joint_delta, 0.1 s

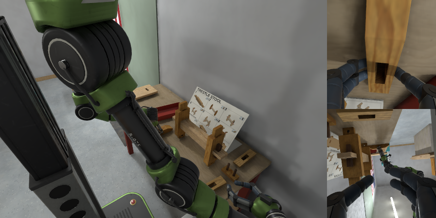R joints 55 24 49 73 -100 150, 437 -416 210, -3 96 -28, -100 -2 2, 27, tips 0 -22 145, 12 22 147, -12 22 147. L joints -18 -9 86 -44 -78 -55, 447 191 37, 33 -2 -94, 0 100 -2, 38, tips 0 27 144, 12 -28 146, -12 -28 146. Torso joints 797. Base. Camera 26 -574 833, 43 70 -57, 84 -54 -2

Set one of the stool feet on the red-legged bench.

R500500499500500500499t500500500i500500499m500500501 L500501497500502502486t500497500i500503499m500503499 B500500500
